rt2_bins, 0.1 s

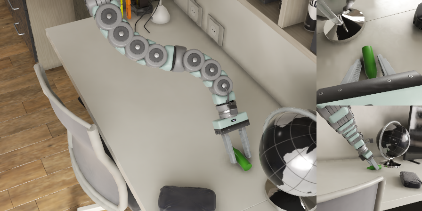R 623 -259 22, 31 -56 -77, -87 -50 0, 48. Base. Camera 415 -1364 1228, -5 74 -67, 100 6 0

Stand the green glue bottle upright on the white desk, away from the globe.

0 128 128 128 128 128 128 196 128 128 128
